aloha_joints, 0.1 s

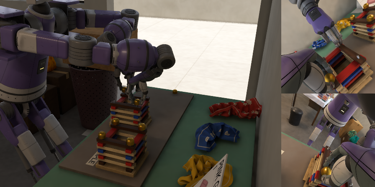R joints 108 0 -90 34 113 -110 -132, 519 -23 146, 0 0 -100, -99 17 0, 18, tips 16 32 124, 24 65 125, 6 65 125, -11 43 56. L joints 111 45 -103 137 40 -79 90, 414 77 145, 0 0 -100, -99 17 0, 18, tips 15 -31 123, 24 -64 125, 6 -64 124, -10 -42 56. Torso joints 444. Base. Camera 922 -1007 634, -34 85 -39, 93 37 1
[1.943, 0.793, -1.793, 2.394, 0.695, -1.380, 1.571, 0.19, 0.015, -0.031, 0.123, 0.024, -0.064, 0.125, 0.006, -0.064, 0.124, -0.010, -0.042, 0.056, 1.881, 0.000, -1.576, 0.594, 1.973, -1.927, -2.310, 0.19, 0.016, 0.032, 0.124, 0.024, 0.065, 0.125, 0.006, 0.065, 0.125, -0.011, 0.043, 0.056, 0.444, 0.000, 0.000, 0.000]

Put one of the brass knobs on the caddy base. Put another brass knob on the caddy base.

[1.935, 0.791, -1.797, 2.391, 0.685, -1.377, 1.572, 0.03, 0.016, -0.047, 0.118, 0.022, -0.055, 0.122, 0.006, -0.056, 0.121, -0.010, -0.041, 0.057, 1.876, -0.002, -1.577, 0.586, 1.968, -1.924, -2.318, 0.03, 0.018, 0.048, 0.119, 0.023, 0.056, 0.122, 0.006, 0.057, 0.122, -0.011, 0.043, 0.056, 0.444, 0.000, 0.000, 0.000]
